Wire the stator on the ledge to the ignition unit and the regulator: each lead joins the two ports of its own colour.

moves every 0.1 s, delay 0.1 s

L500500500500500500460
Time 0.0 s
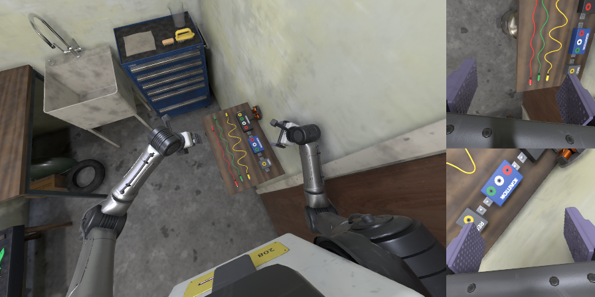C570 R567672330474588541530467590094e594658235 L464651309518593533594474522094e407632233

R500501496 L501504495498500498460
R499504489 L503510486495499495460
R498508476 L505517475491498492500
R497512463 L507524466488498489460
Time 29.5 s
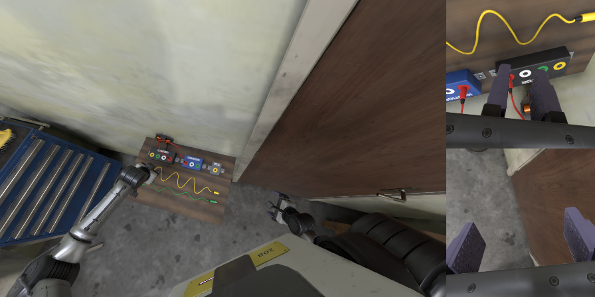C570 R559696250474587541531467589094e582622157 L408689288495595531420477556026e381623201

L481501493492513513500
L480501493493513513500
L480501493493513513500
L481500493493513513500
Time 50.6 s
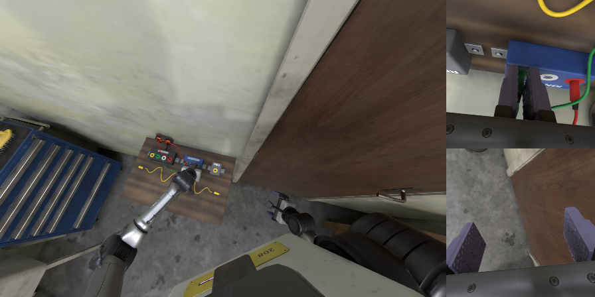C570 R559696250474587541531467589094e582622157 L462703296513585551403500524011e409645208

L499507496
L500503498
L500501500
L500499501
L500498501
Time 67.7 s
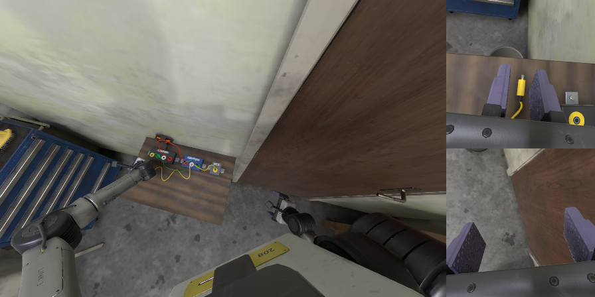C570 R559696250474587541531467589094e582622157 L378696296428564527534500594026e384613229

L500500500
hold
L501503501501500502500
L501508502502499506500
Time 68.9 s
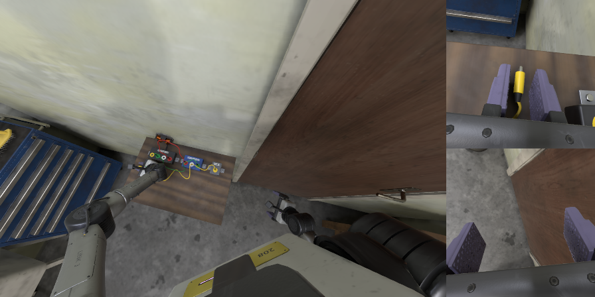C570 R559696250474587541531467589094e582622157 L379710299418550527532500595026e399625235

hold
hold
L500502500500500499474
hold
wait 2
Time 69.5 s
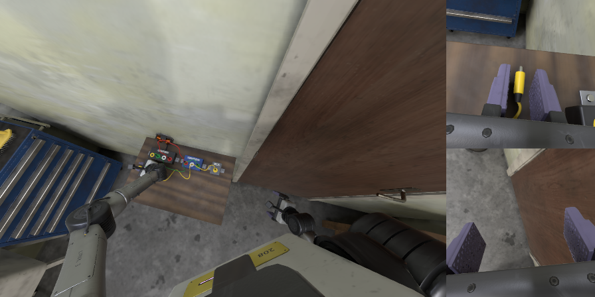C570 R559696250474587541531467589094e582622157 L379710298418550527531500595018e399625235

hold
hold
L500498500501500499500
L500493500502498497500
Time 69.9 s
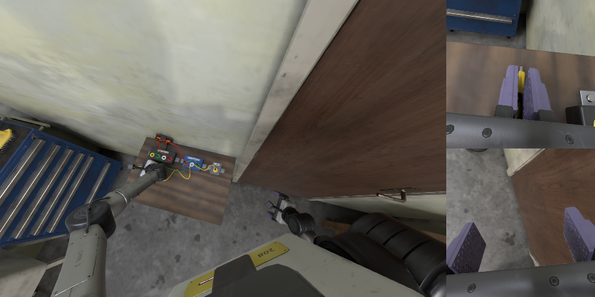C570 R559696250474587541531467589094e582622157 L379710299418550527531500595010e399625235

L500484500503495494500
L500475500505492491500
L501472500506491489500
L501476500507490487500
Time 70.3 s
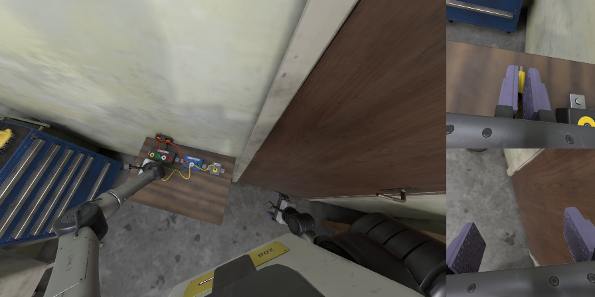C570 R559696250474587541531467589094e582622157 L379702299421556524523491597010e391619232

L503485501507489487500
L504492502508488486500
L505496502508488486500
L505498502508488486500e494496496
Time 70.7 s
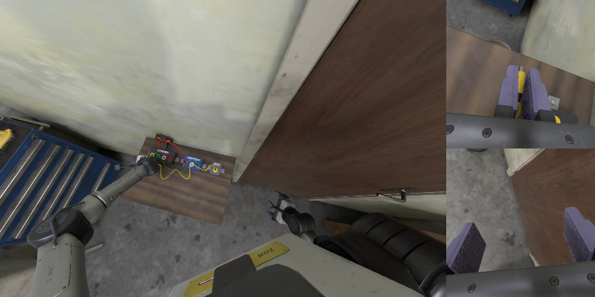C570 R559696250474587541531467589094e582622157 L381696299430569518504478598010e387616229

L505498502508488486500
L505497503508488485500
L506498503508488485500
L505498503508488486500
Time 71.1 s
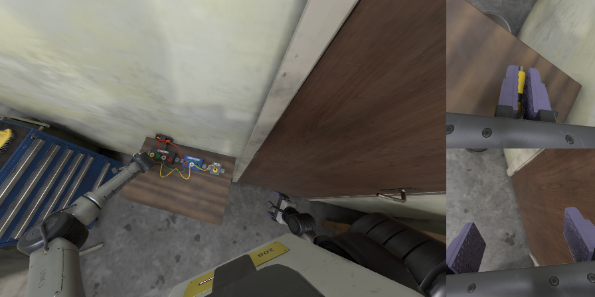C570 R559695250474587541531467589094e582622157 L383695300443581516482469593010e385615227

L506498503508488486500
L506498502508488486500
L506497503508489485500
L505497503508489485500
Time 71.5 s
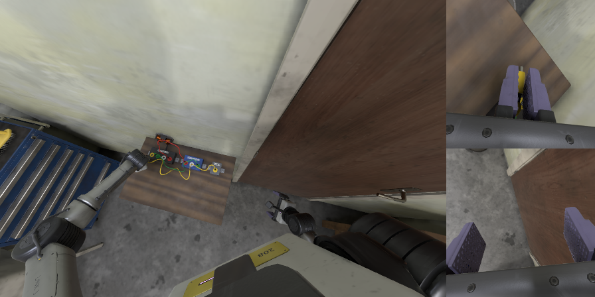C570 R559695250474587541531467589094e582622157 L386694301457589517459465584010e383615224

L505497504508488486500
L506497504508488486500
L506496504508488486500
L505496503508488485500
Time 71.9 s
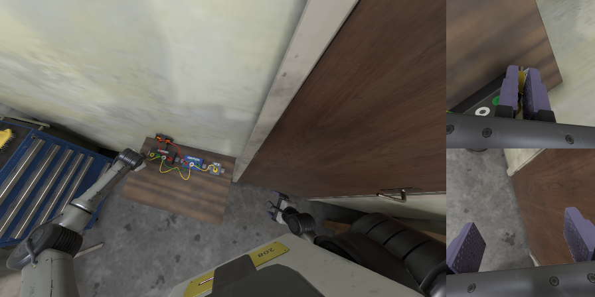C570 R559695250474587541531467589094e582622157 L388693302471594521441466573010e382616221

L506497503508488485500
L506497504508488486500
L506496504508488486500
L505496504508488486500
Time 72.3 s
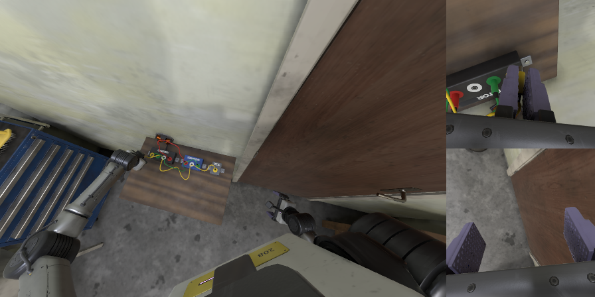C570 R559695250474587541531467589094e582622157 L390691304489595529421474555010e381617216

L505496504508488485500e497500492
L506497505508489485500e498501492
L506500508508489486500
L506508513507489487500
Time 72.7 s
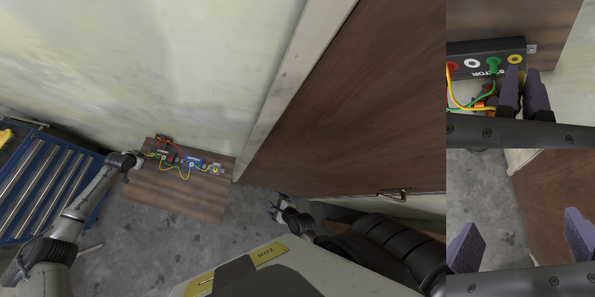C570 R559696250474587541531467589094e582622157 L392690306503592539409487539010e380618212

L506513516506490488500
L505517515505492491500
L503516510504495494500
L502511505
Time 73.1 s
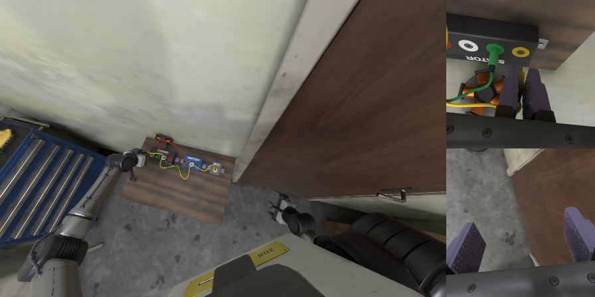C570 R559696250474587541531467589094e582622157 L394695311511588546404498526010e384622215

L500506502
hold
L500501499
hold
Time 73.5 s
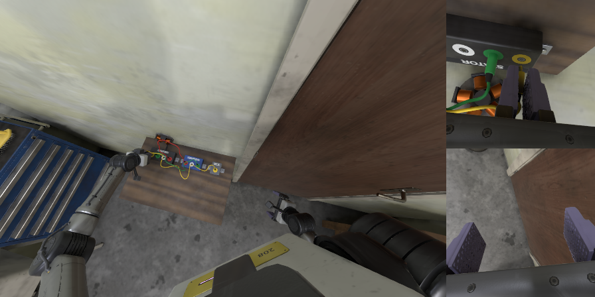C570 R559696250474587541531467589094e582622157 L395698313512587549403500524010e386624216

hold
L500503500
L500506500
L500507500
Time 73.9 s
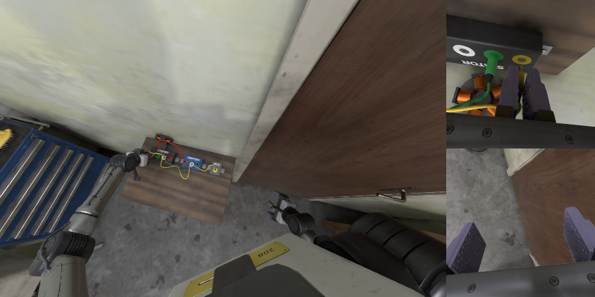C570 R559696250474587541531467589094e582622157 L395699313512587548403500525010e387625216

L500506499
L500507499
L501508498
L501509497
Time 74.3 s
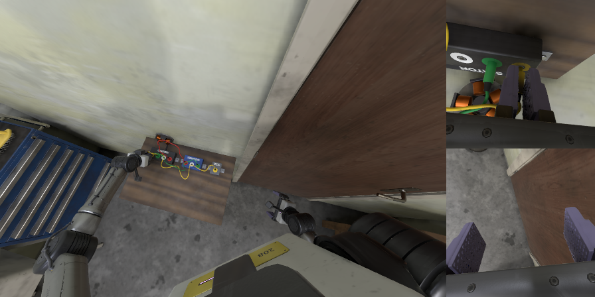C570 R559696250474587541531467589094e582622157 L395701313512586549403500525010e388626216

L501511497
L501513496
L501515495
hold
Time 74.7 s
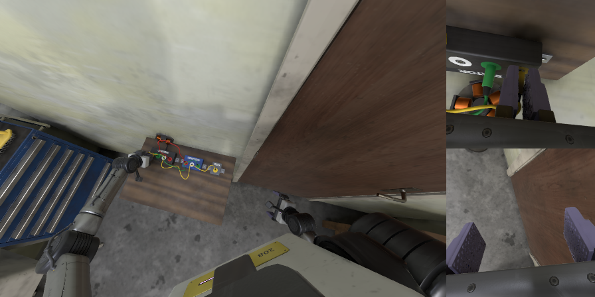C570 R559696250474587541531467589094e582622157 L395703313513586550403500525010e389627216

L501511494
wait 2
L501507496
L501503498
L500501499
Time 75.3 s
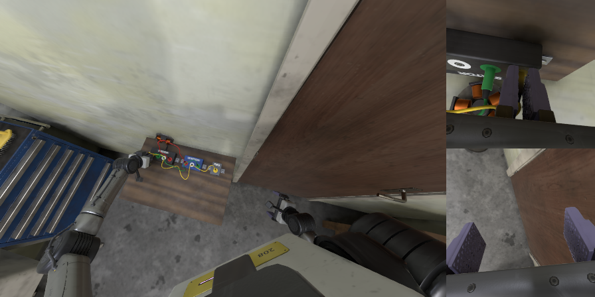C570 R559696250474587541531467589094e582622156 L395703313513585551403500525010e389627216

L500499500
L500498500
hold
hold
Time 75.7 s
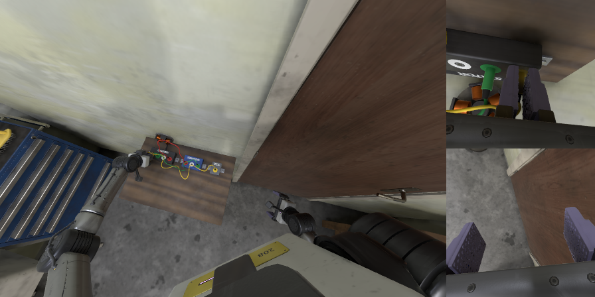C570 R559695250474587541531467589094e582622157 L395702313512587548403500524010e389626217

L500498501500499500516
hold
hold
hold
hold
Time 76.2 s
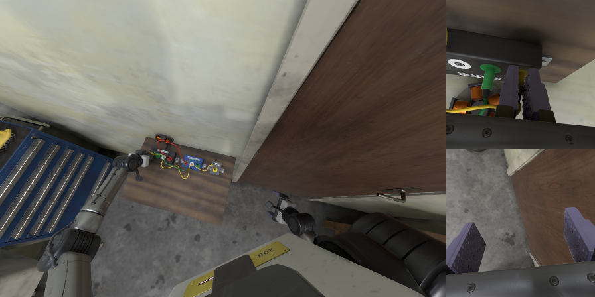C570 R559695249474588541531467589094e582622157 L395702313512587548403500524013e389626217

hold
hold
hold
L500499498
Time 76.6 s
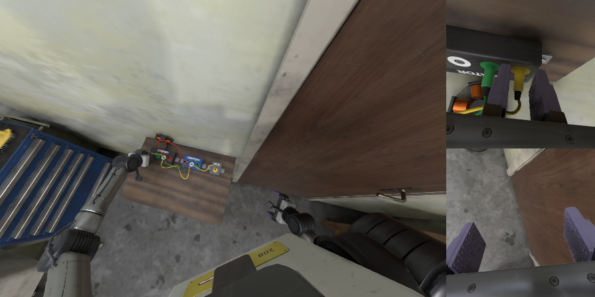C570 R559696250474587541531467589094e582622157 L395702313512587548403500524026e389626217

L499495495
L497489489
L495481482
L495476473
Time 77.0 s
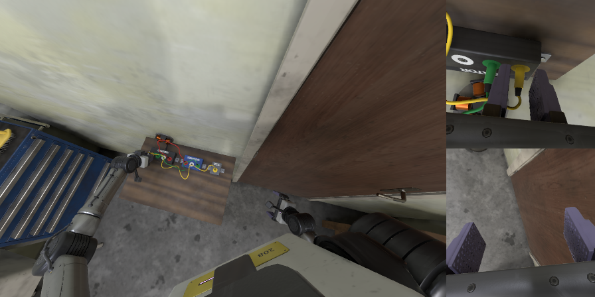C570 R559695250474587541531467589094e582622157 L394699310512587548403500524026e384624212

L498474467
L501479471
L501490485
L501498497
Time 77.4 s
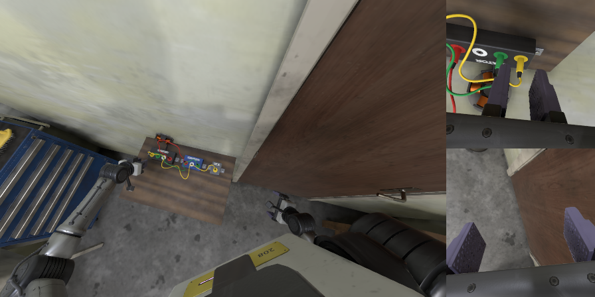C570 R559696249474588541531467589094e582622157 L393689298511587548403500523026e378619200

hold
hold
L514496485500501500540
L530492471500501500540
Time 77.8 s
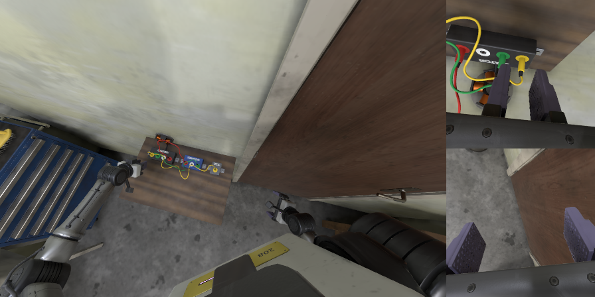C570 R559696250474587541531467589094e582622157 L393689298512587548403500524026e378619200

L540493461500500500540
L543494463500500500540
L545494464500500500540e501502477
L545495464500500499540
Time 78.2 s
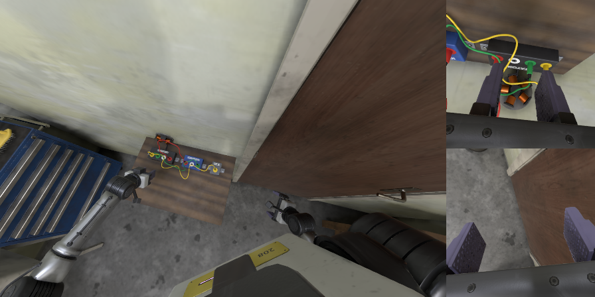C570 R559696250474587541531467589094e582622157 L408686284512587548403500524044e377619189

L544496465500500499540
L541496467500500500532
L532496474
L521497483
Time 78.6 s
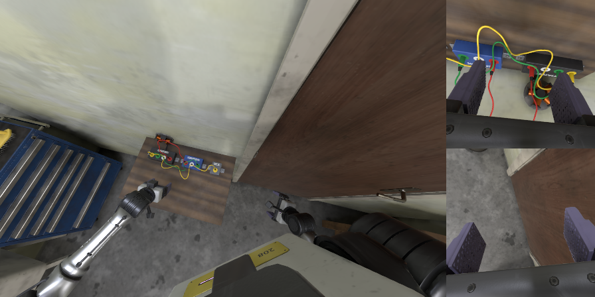C570 R559696250474588541531467589094e582622157 L428684268512587549403500524085e379622179

L510499493
hold
L500500500
hold
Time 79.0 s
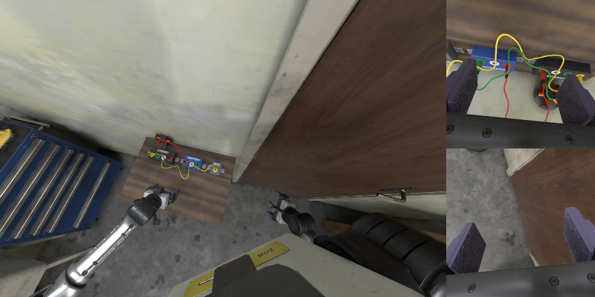C570 R559696250474587541531467589094e582622157 L432683265512587548403500524094e380623178

hold
hold
hold
hold
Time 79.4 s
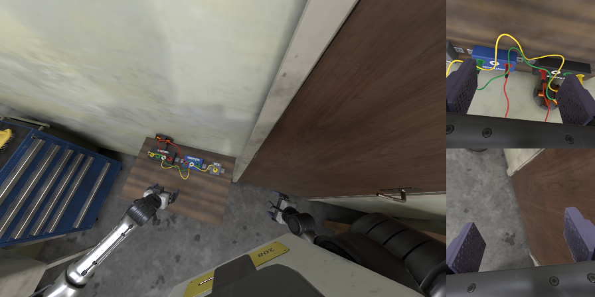C570 R559696250474587541531467589094e582622157 L432683265512587548403500524094e380623178

hold
hold
hold
hold
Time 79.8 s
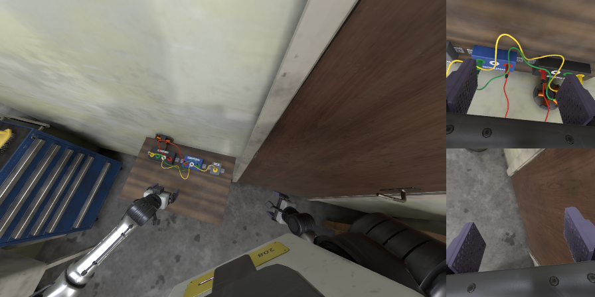C570 R559696250474587541531467589094e582622157 L432683265512587548403500524094e380623178

done
